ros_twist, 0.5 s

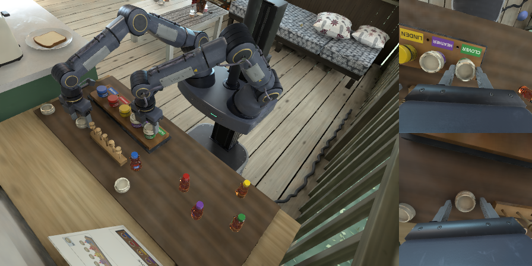R 643 -275 813, 0 0 -100, -27 96 0, 68. L 496 -26 872, -12 -1 -99, -14 99 0, 50. Base. Camera 888 457 1577, -55 -35 -75, -66 74 13

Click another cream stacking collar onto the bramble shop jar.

right_twist: {linear: {x: 0.000, y: 0.000, z: -0.007}, angular: {x: 0.00, y: 0.00, z: 0.00}}
right_gripper: {position: 0.037}
left_twist: {linear: {x: -0.003, y: 0.001, z: -0.036}, angular: {x: 0.00, y: 0.00, z: 0.00}}
left_gripper: {position: 0.038}
cmd_vel: {linear: {x: 0.000, y: 0.000}, angular: {z: 0.000}}
